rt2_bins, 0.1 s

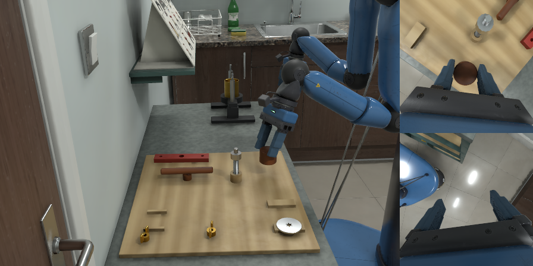R 307 -412 851, 15 1 -99, 72 -69 10, 94. L 375 316 896, 31 26 -92, 64 -77 0, 48. Base. Camera 340 1360 1408, 19 -89 -40, -98 -19 -4

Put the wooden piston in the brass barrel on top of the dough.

0 128 128 128 128 128 128 0 128 128 128 128 128 128 152 128 128 128
